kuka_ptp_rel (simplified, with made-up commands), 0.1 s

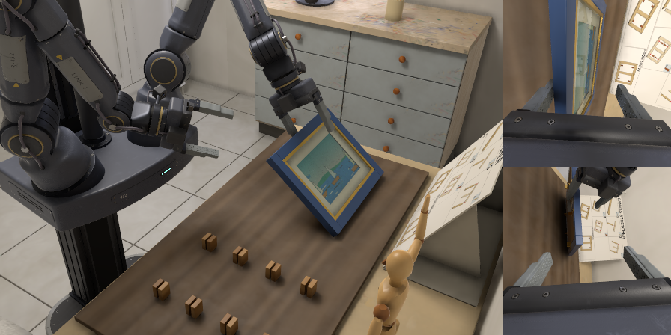R joints -44 25 -7 145 -2 -50 89, 372 60 220, 69 66 -28, 34 4 94, 110. L joints 35 13 37 122 -73 28 -29, 481 267 171, 57 7 -82, 81 9 58, 90. Torso joints 530. Base. Camera 1031 -653 794, -52 64 -56, 78 63 1

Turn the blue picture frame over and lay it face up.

L: PTP_REL {A1 -0.46, A2 0.49, A3 -1.46, A4 2.57, A5 -6.81, A6 -1.02, A7 6.72}
L: GRIP(89.9)
